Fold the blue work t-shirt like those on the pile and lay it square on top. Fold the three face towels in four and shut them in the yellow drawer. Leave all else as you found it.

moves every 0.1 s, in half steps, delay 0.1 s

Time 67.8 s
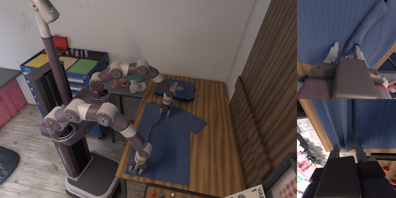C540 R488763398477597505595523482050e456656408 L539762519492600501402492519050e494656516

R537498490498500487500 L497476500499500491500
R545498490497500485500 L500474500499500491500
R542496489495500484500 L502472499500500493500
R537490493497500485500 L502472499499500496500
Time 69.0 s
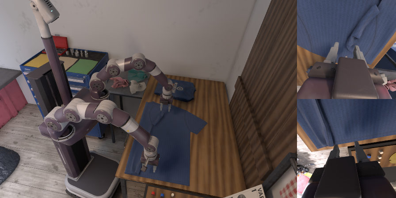C540 R509750394499600500598501481050e455652408 L541749519500600500402500519050e488645516

R499492498
R497496500
hold
hold
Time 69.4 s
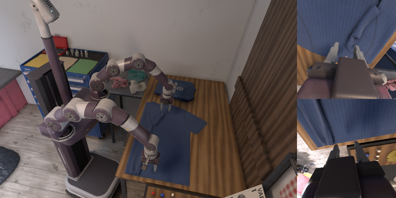C540 R509748394500600500598500481050e455651409 L541748519500600500402500519050e488645516

R493498500 L494498499
R487498502500500497503 L489498498500500497504
R478498504500500493500 L480498500501500494500
R468500506500500493504 L472496498500500493504
R463500510499500491500 L466500498497500490500
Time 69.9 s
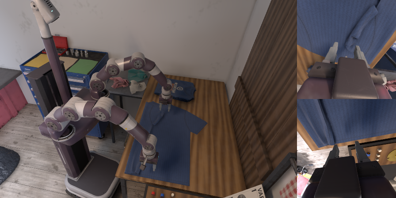C540 R507748395502600500598498481053e453648409 L539748518502600500402502519054e487643516

R457504512497500490504 L465502496497500490504
R457506512496500488500 L468504496497500490500
R461506508498500487505 L472506496498500487504
R469508508499500488500 L476508495498502487500
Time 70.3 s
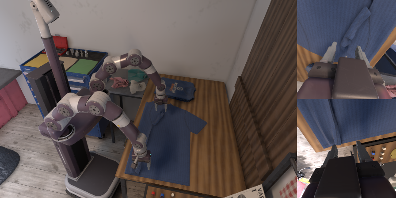C540 R498749397511599498598489481061e447641410 L532749518510599498402510519062e482638516

R471510508497500490504 L481508494496502488504
R478510506497500490500 L484510495496500488500
R482510506499500488504 L488512497497500490505
R484512505498500487500 L492512496497500490500
